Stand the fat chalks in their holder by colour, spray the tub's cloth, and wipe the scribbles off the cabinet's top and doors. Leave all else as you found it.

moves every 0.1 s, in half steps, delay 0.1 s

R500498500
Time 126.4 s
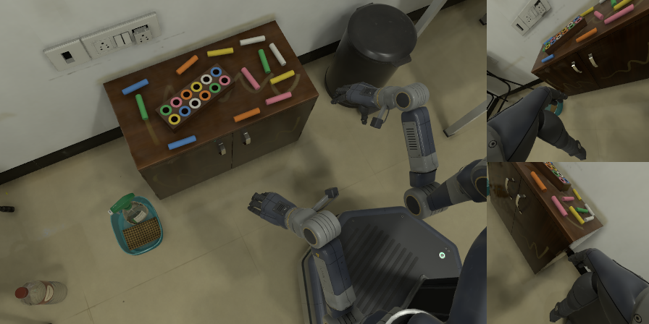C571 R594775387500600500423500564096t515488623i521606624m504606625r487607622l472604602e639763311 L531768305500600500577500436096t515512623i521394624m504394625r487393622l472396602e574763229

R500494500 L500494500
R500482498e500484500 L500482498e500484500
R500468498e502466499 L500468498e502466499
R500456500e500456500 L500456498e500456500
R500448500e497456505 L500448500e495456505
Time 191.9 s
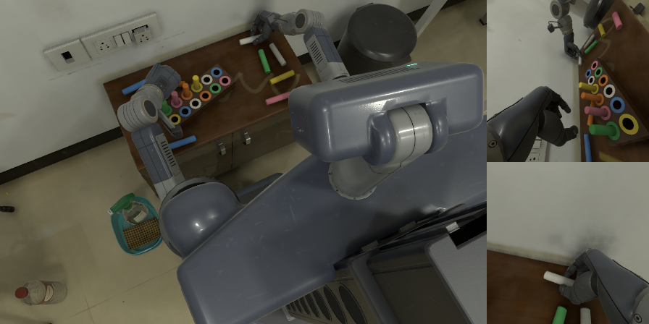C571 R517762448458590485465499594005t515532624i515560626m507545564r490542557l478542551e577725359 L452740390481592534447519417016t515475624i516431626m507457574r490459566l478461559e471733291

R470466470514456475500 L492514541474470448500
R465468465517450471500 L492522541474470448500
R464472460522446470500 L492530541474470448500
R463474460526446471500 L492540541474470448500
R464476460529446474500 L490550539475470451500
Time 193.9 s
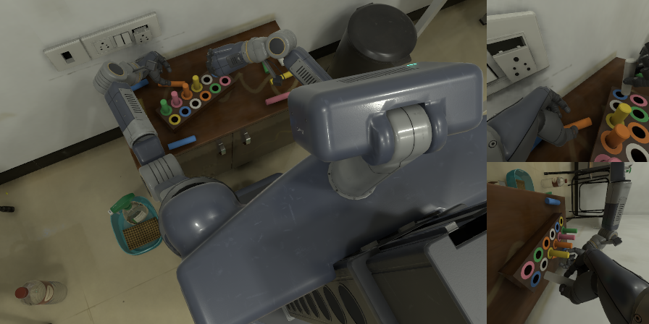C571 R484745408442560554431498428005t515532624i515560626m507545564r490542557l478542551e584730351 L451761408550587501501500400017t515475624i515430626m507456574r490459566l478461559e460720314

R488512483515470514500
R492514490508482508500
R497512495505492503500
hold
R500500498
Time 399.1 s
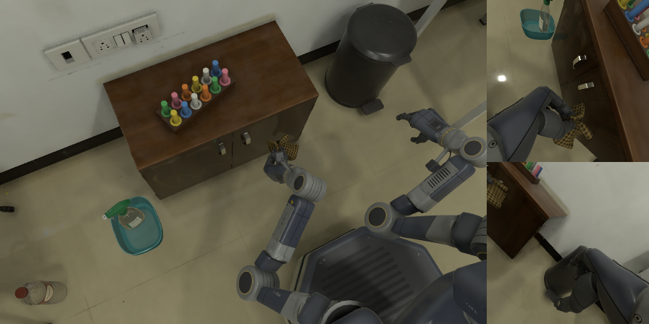C571 R635767369495595529443473577043t515507625i515587626m506544575r490540566l478539560e612773298 L535784354519549585573435521002t513464625i522449626m505446628r488452622l472451609e520774253

L460580496502496500500
L458588496502496500500e520524453
L458590496500496500500e518518461
L458590496500494500500e518516469
L458590496500494500500e516512475
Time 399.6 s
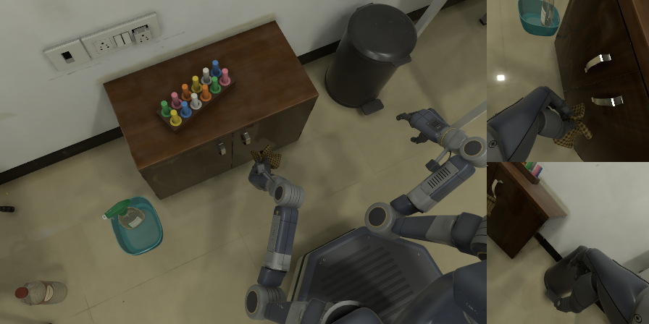C571 R635767369495595529443473577043t515507625i515587626m506544575r490540566l478539560e612773298 L524808354515548586573435524002t513464625i522449626m506446628r488452622l472451609e525780241

L456590495500496500500e513510481
L456588495500496500500e509506488
L458590496500496500500e505502497
L456588495500494500500
L455584497500494500500e511504513
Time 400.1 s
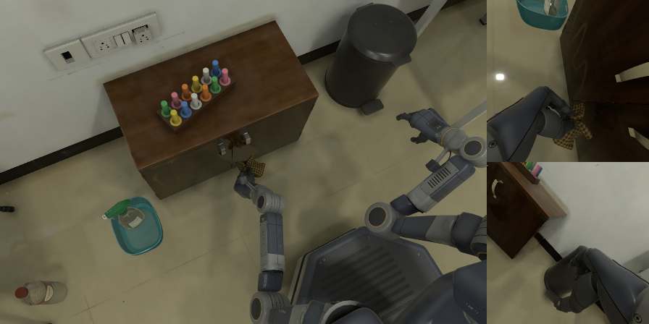C571 R635766369495595529443473577043t515507625i515587626m506544575r490540566l478539560e612773298 L511833353512548587571435526002t513464625i522449626m506446628r488452622l472451609e528782239

L460576503
L463562507500496500500
L467542519e498490541
L474524529e499488547
L480510532e497484547
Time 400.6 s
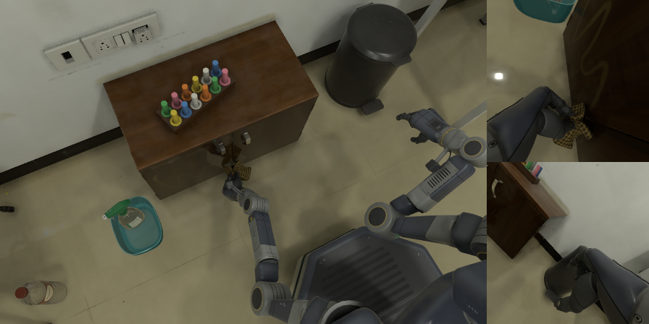C571 R635767369495595529443473577043t515507625i515587626m506544575r490540566l478539560e612773298 L502848356510548587571435528002t512464625i522449626m506446628r488452622l472451609e528780248

L484500533e497484545
L489498528e499486537
L491498520
hold
L496492509i497519491
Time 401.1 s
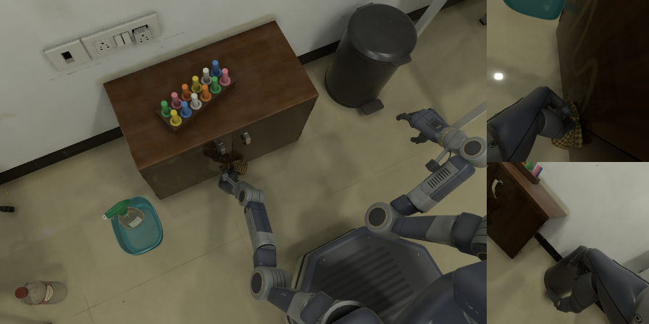C571 R635767369495595529442473577043t515507625i515587626m506544575r490540566l478539560e612773298 L499849362510549587570435529001t512464625i522450626m506446629r488452622l472451609e528778255

hold
hold
L494490507
L487476503501498502500
L474460496
L457442489503496503500
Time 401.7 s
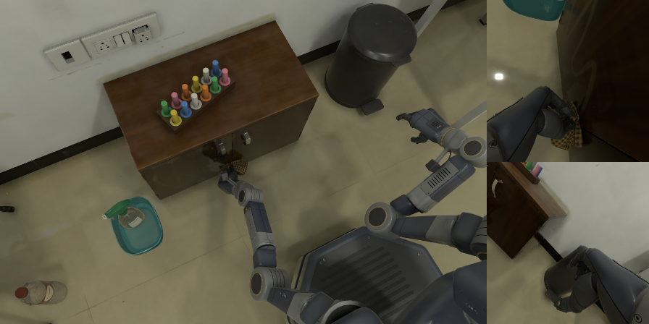C571 R635767369495595529443473577043t515507625i515587626m506544575r490540566l478539560e612773298 L498847361509549587571436529002t512464625i521449626m505446629r488452622l472451609e527778253

L442432484504494501500
L435430480502494500500
L433430479502494500500
L437436480501494502500
L446448485503494503500
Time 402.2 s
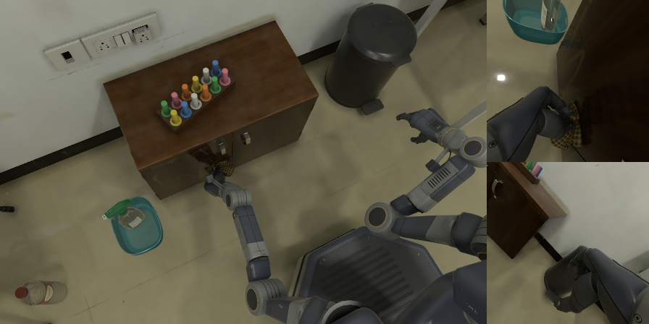C571 R635767369495595529443473577043t515507625i515587626m506544575r490540566l478539560e612773298 L483832354504549587569435533002t512464625i521449626m505446629r488452622l472451609e524779245

L463488493
L478532499502498500500
L485568502502498500500
L489582503
L485564501
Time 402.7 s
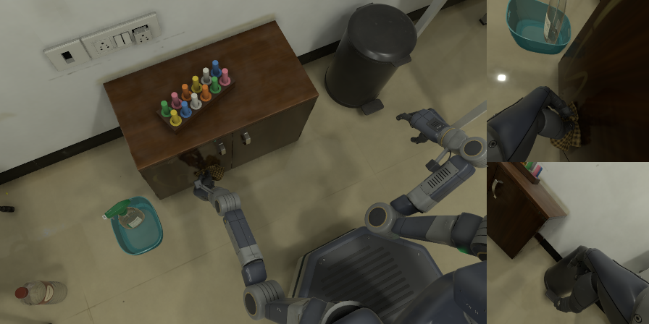C571 R635767369495595529443473577043t515507625i515587626m506544575r490540566l478539560e612773298 L476839351502549587568435534001t512464625i521450626m505446629r487452622l472451609e524778247

L480530499501498502500
L465488491501496502500
L450452486502494500500
L444428484502494500500
L450416488502496500500
